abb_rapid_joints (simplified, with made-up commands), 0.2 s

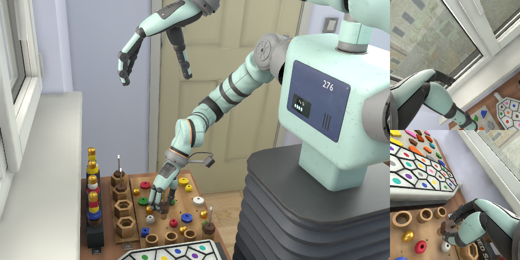R joints 19 39 -40 122 46 -85 56, 390 -125 97, 0 0 -100, 90 45 0, 24, tips 13 20 104, 20 57 105, 6 57 105. L joints 124 57 -83 100 121 -98 100, 482 83 530, 0 0 -100, -100 0 0, 81, tips 13 10 103, 18 -89 104, 3 -90 105. Torso joints 312. Base. Camera 637 590 705, -36 -82 -45, -93 37 8
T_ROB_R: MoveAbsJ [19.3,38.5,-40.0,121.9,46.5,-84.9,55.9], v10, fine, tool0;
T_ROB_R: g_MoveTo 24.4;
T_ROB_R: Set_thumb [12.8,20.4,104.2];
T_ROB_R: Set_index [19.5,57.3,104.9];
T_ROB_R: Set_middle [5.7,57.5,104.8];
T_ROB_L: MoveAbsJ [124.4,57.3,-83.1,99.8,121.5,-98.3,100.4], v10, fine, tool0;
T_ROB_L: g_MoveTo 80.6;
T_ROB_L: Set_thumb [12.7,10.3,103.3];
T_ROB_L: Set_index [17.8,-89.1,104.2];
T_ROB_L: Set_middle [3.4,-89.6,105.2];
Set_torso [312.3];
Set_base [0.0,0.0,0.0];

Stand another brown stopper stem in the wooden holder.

T_ROB_R: MoveAbsJ [21.4,43.0,-36.6,116.3,51.4,-78.3,50.0], v300, fine, tool0;
T_ROB_R: g_MoveTo 9.4;
T_ROB_R: Set_thumb [13.9,33.6,101.2];
T_ROB_R: Set_index [18.7,50.1,103.2];
T_ROB_R: Set_middle [5.4,51.4,102.9];
Set_base [-0.1,0.0,0.0];
